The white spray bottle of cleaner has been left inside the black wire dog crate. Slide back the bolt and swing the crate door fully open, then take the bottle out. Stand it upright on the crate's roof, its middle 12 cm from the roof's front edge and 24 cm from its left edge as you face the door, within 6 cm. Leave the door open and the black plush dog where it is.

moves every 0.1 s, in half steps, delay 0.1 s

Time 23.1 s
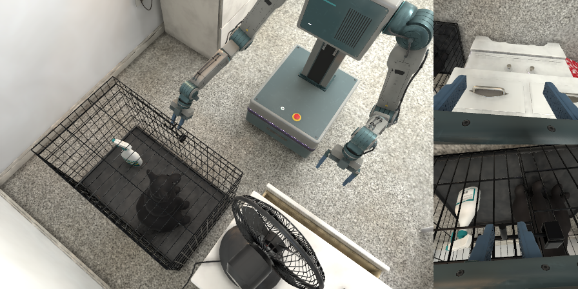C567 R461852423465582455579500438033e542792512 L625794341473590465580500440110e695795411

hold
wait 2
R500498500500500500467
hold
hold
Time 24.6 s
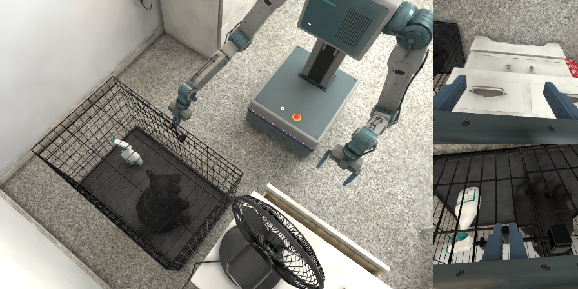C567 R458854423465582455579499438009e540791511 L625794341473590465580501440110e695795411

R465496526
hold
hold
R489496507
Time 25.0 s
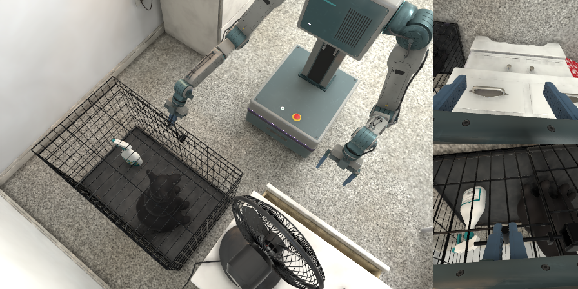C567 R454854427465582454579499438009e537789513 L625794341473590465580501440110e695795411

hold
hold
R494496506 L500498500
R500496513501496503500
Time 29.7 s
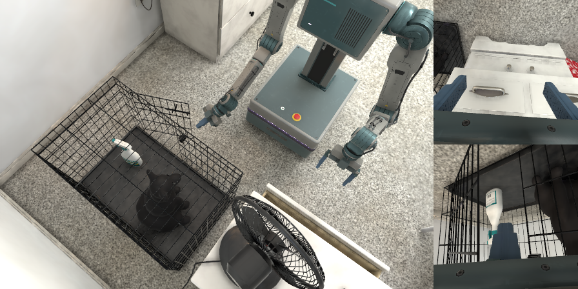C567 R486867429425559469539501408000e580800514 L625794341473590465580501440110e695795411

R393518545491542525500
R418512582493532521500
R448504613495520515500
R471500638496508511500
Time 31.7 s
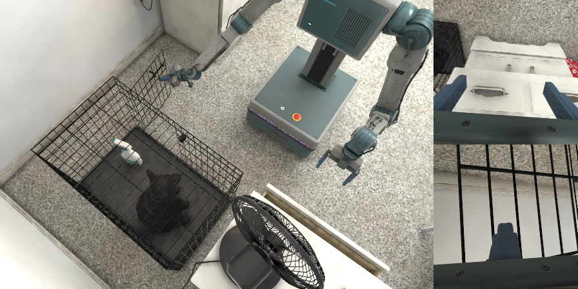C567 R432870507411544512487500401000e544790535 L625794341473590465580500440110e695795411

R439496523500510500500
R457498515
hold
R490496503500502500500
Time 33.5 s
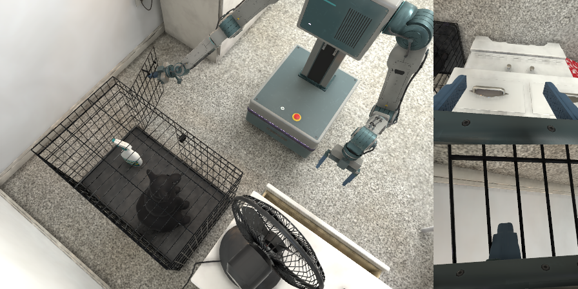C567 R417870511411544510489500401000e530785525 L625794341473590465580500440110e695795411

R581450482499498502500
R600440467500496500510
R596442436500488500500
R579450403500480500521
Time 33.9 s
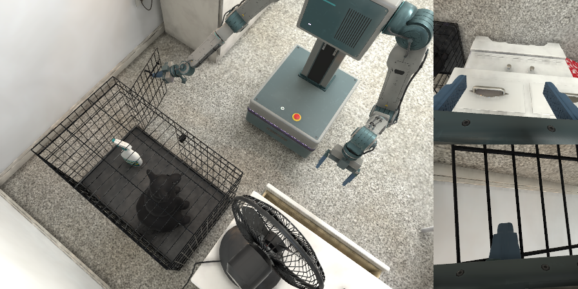C567 R426866509411544509490500401000e540787538 L625794341474590465580500440110e695795411

R550448369501472504500
R527446344500466506531
R512448320498460506500
R501494498500500500504 L505500498
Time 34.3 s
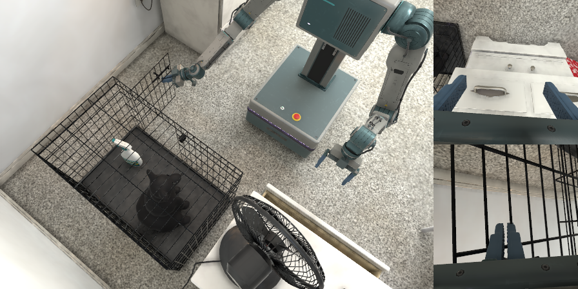C567 R438864500411545504496502400004e550790543 L624794342474590465580500440110e695795411

R476492521
hold
R473492516
R484492503
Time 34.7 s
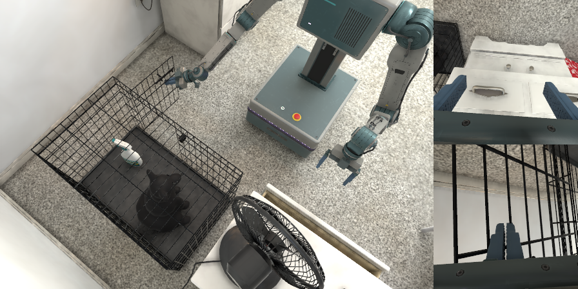C567 R442864497411546504497502400003e551790542 L625794341474590465580500440110e695794411

R489492500 L497498503
R493490502 L499498504
R496492505
R501492504
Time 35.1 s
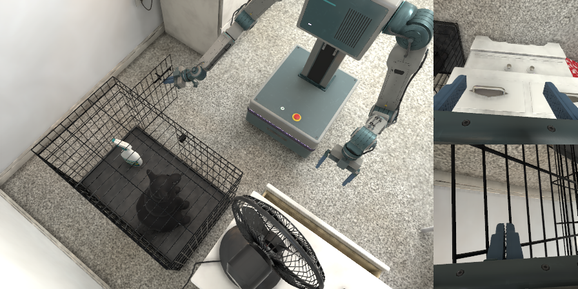C567 R440864498411546504496502400002e549790542 L624794341474590465580500440110e694795411

hold
hold
hold
hold
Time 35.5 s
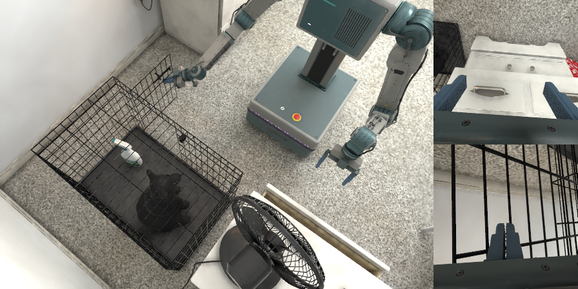C567 R440864499411546504497502400002e549790543 L624794341474590465580500440110e694795411

hold
R504492501
hold
hold
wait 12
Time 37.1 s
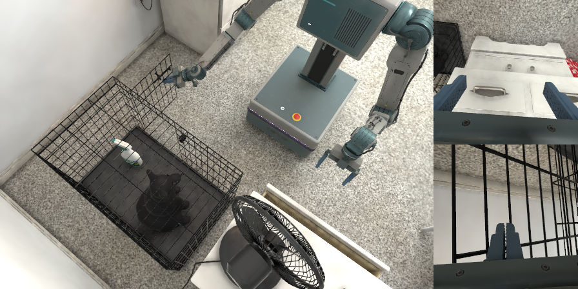C567 R440864499411546504497502400002e549790543 L624794341474590465580500440110e694795411

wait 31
R506496506499508502500
R511498510499518502500
R523498508499528502495
R538498507499530502500
R559496502500526500500
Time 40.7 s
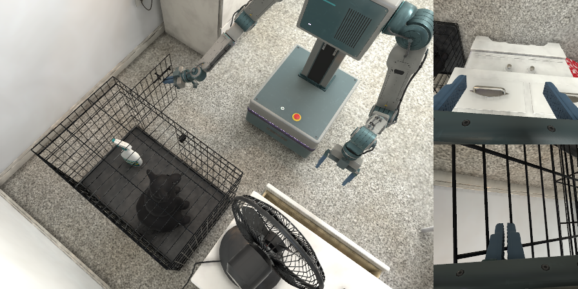C567 R441865499411545510490502401005e550790540 L624794341474590465580500440110e694795411

R573492498
R564494504503510499500
R542490500
hold
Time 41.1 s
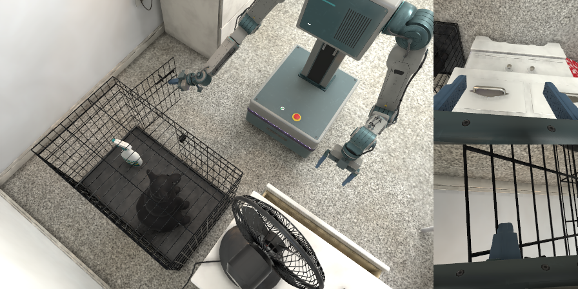C567 R448865497413545518480500402000e555793539 L624794341474590465580500440110e694795411

R518492510504504499500
hold
hold
R507496505
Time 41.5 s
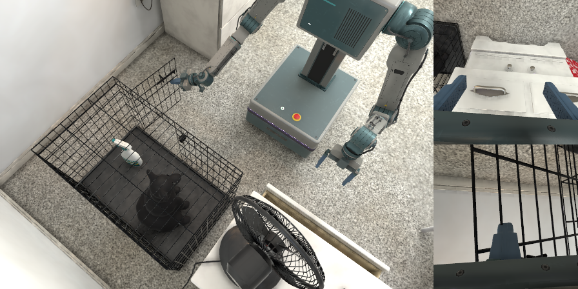C567 R451864498413545519479501402000e556793539 L624794342473590465580500440110e694795411

R507498505
hold
hold
R506502496
R502504488
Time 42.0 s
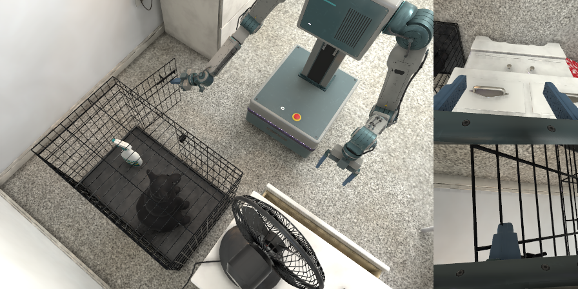C567 R450864498413545520479502402000e556793539 L625794341473590465580500440110e695795411

R502506482
R498510480
hold
R494510487
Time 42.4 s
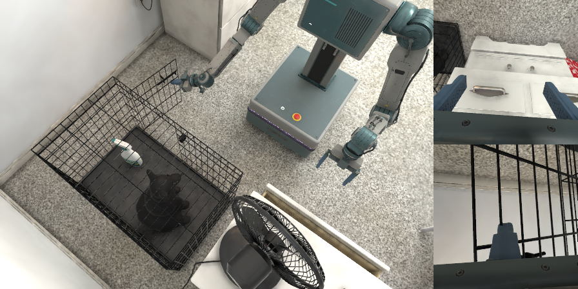C567 R451863496413544521477503403000e557793537 L625794341473590465580501440110e694795411

hold
L502496501
hold
R500498500
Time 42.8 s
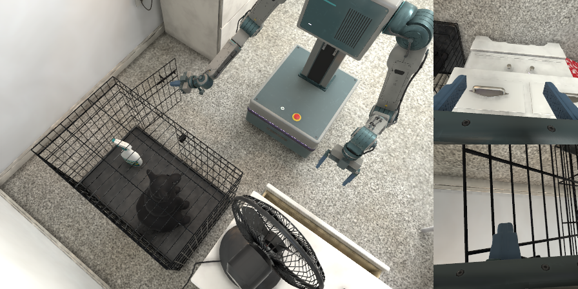C567 R450865495413545521478502402000e556794536 L625794341473590465580500440110e695795411

R503498499
R512498489
R522498478
R533498467
R537498462
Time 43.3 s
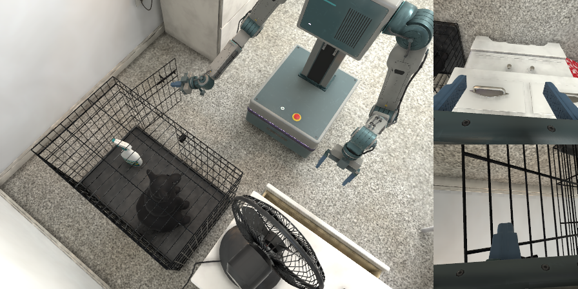C567 R452865494413545521478502402000e557794535 L625794341473590465580500440110e694795411

R529496472
R519496483
hold
R503498499
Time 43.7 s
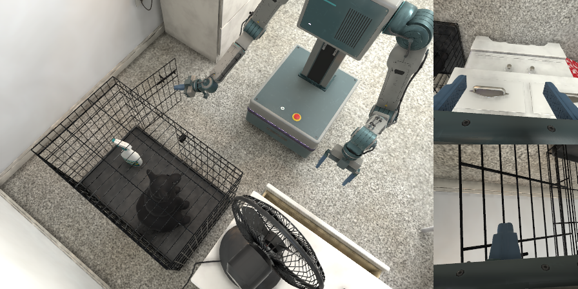C567 R456865489413545521478502402000e560796533 L625794341473590465580500440110e694795411

hold
hold
R492470504497504501500
R483448511497508503500
R470446525497508503500
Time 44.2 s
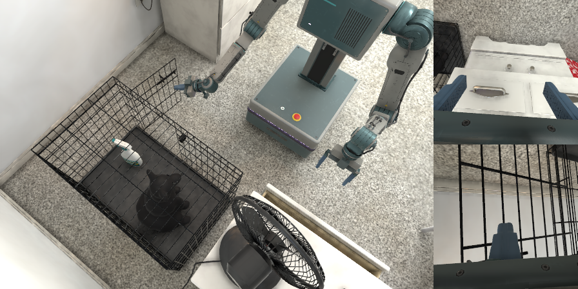C567 R456863489413545521477502403000e561796533 L625794341473590465580500440110e694795411

R461464539497506503500
R447484555
R433494565499504502500
R418496571
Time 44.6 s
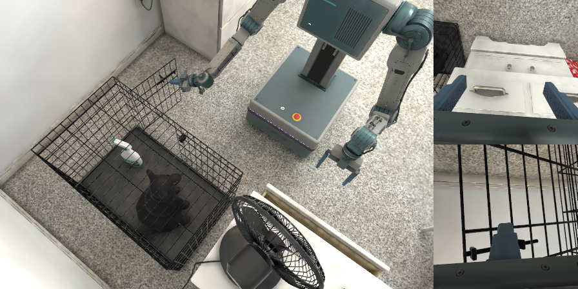C567 R450858495413544523474500403000e557793538 L625794341473590465580500440110e694795411

R409498568
R409496559
R415496549
R428496536
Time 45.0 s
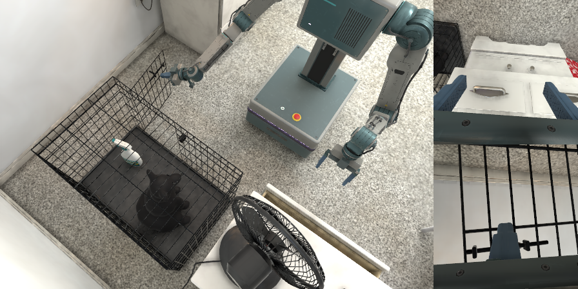C567 R436858505413544524473500404000e547790540 L625794341473590465580500440110e694795411

R441496528500502500500
R462496518
hold
hold
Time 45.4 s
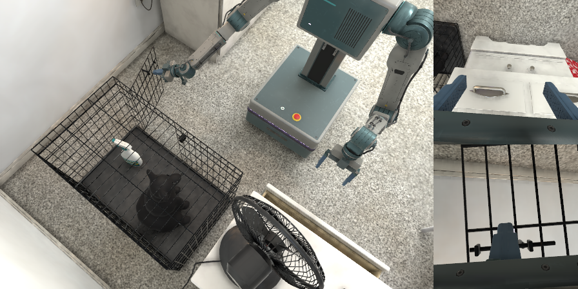C567 R427858509414544525472500404000e540787538 L624794341474590465580500440110e694795411

hold
hold
R520486492500498500500
R541476478500496500500
R560470445500488500500
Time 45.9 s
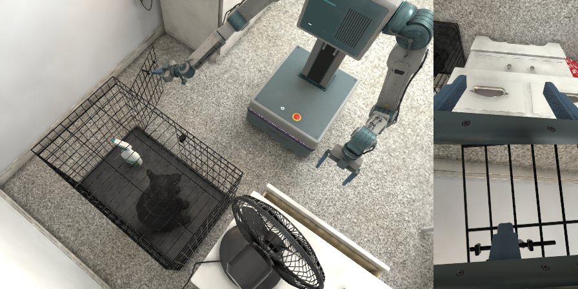C567 R428857509414544525473500404000e539787538 L624794341474590465580500440110e694795411

R563470410500478500519
R549478377500468500500
R535486358499462502530
R522494347499458502500
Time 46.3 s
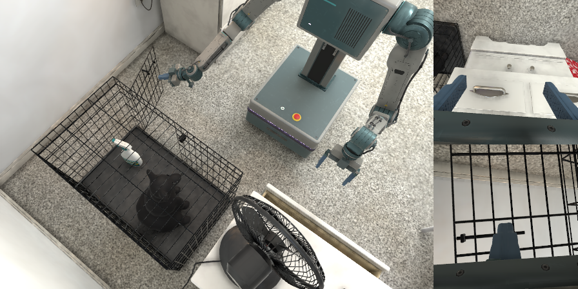C567 R436854495411544515484500401000e546789541 L625794341473590465580500440110e694795411

R517498343499456502540
R515498342499454502500
R517498343499452502511
R517498343499452502500
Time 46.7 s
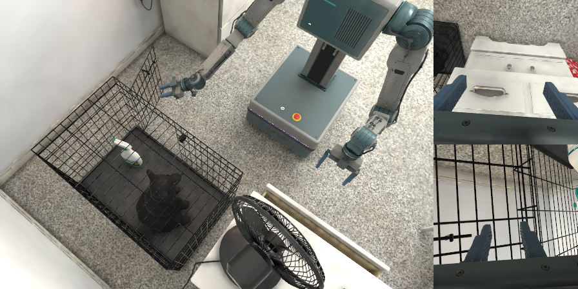C567 R439854471410543493507500400049e549792532 L625794341474590465580500440110e694795411

R519498343499454502510
R518498345499454502500
R518498352499458502505
R516498374500462500500
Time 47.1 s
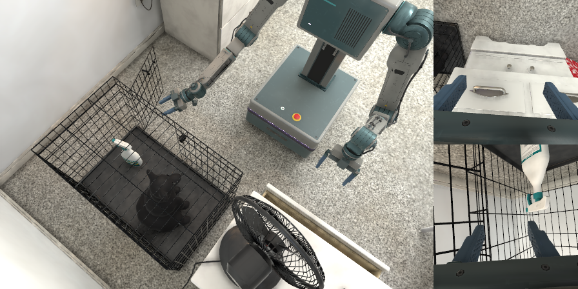C567 R442854447414543471532500405066e549794521 L625794341473590465580500440110e694795411

R514498399500470500500
R509498438
R506496466498490499500
hold
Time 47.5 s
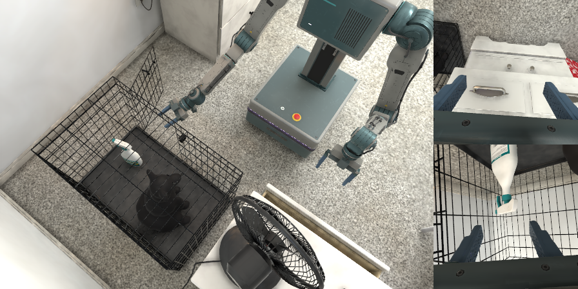C567 R444854431419542459546500411066e548794511 L625794341473590465580500440110e694795411

hold
hold
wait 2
L502500501
L502502501
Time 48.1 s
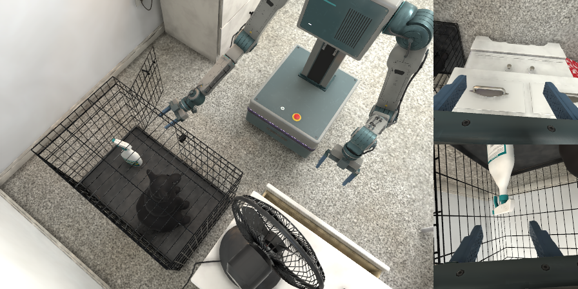C567 R444854430420542457547499412066e548794511 L625794341473590465580500440110e695795411

Re501510504 L502506501e498510499
L500510500e498516499
Re501522509 L500514500e497520497
Re501522509 L500516500e498522499
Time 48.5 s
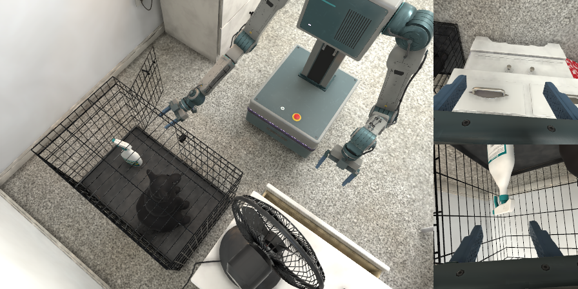C567 R444854430420543458547499412066e548795511 L625796341474590465580500440110e695796411

Re502524511 L499520502e498524499
Re502528513 L501524503e498528499
Re502532513 L501528503e498530499
Re501534515 L502532501e500534500
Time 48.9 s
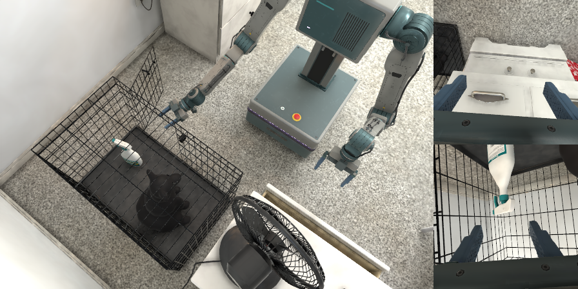C567 R444854430420543458547499412066e548799513 L625799341473590465580500440110e694799411

Re501536515 L500534500e498536499
Re499538515 L500538500e498540499
R500496500e498542516 L500540500e498542499
Re498544516 L502542501e499546497
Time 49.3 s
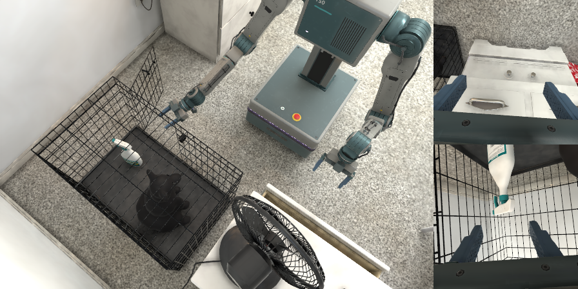C567 R444854430420543458547499412066e548804515 L625805341473590465580500440110e694805411

Re498546518 L502544501e501548498
Re496548518 L502548501e501550498
Re496550518 L500550500e498554499
Re494552517 L500552500e498556499
